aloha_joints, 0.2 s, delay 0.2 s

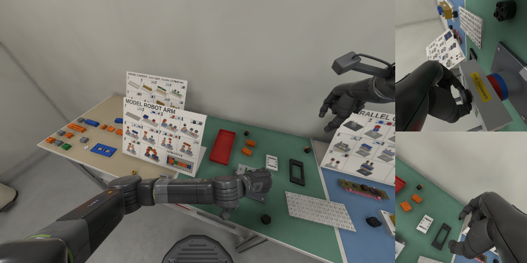R joints 116 80 -84 127 78 -97 63, 372 -360 1214, 0 0 -100, 94 -34 0, 30, tips 15 16 124, 15 78 126, 7 43 74, -10 40 66, -22 39 59. L joints 45 3 -84 106 6 -51 -25, 343 -229 962, 80 -28 -53, 34 94 1, 12, tips 15 -27 124, 15 -64 125, 7 -45 63, -10 -42 56, -22 -41 51. Torso joints 374. Base. Head 0 45. Camera 73 -3 1469, 71 0 -71, 0 -100 0
[0.786, 0.055, -1.471, 1.853, 0.100, -0.887, -0.436, 0.12, 0.015, -0.027, 0.124, 0.015, -0.064, 0.125, 0.007, -0.045, 0.063, -0.010, -0.042, 0.056, -0.022, -0.041, 0.051, 2.016, 1.390, -1.464, 2.208, 1.363, -1.690, 1.095, 0.32, 0.015, 0.016, 0.124, 0.015, 0.078, 0.126, 0.007, 0.043, 0.074, -0.010, 0.040, 0.066, -0.022, 0.039, 0.059, 0.374, 0.000, 0.000, 0.000, 0.001, 0.784]

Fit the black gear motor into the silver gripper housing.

[0.781, 0.055, -1.473, 1.851, 0.095, -0.884, -0.436, 0.00, 0.017, -0.051, 0.117, 0.019, -0.044, 0.118, 0.007, -0.045, 0.063, -0.010, -0.042, 0.056, -0.021, -0.040, 0.052, 2.016, 1.390, -1.464, 2.209, 1.363, -1.690, 1.095, 0.32, 0.015, 0.016, 0.124, 0.015, 0.079, 0.126, 0.007, 0.043, 0.074, -0.010, 0.040, 0.066, -0.022, 0.039, 0.059, 0.374, 0.000, 0.000, 0.000, 0.000, 0.784]
